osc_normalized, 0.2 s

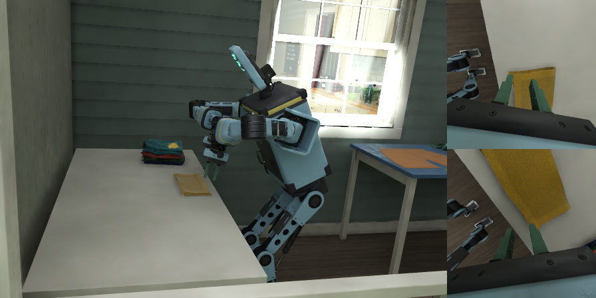R 365 -68 900, 24 -2 -97, 91 -34 23, 30. L 406 159 899, 19 -2 -98, 93 -30 19, 32. Base. Camera 846 1924 1514, -26 -93 -26, -97 25 8

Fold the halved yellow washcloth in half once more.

[0.001, 0.057, 0.033, 0.025, 0.033, -0.086, 0.46, 0.032, 0.031, 0.042, 0.012, 0.064, -0.077, 0.41, 0.000, 0.000, 0.000]
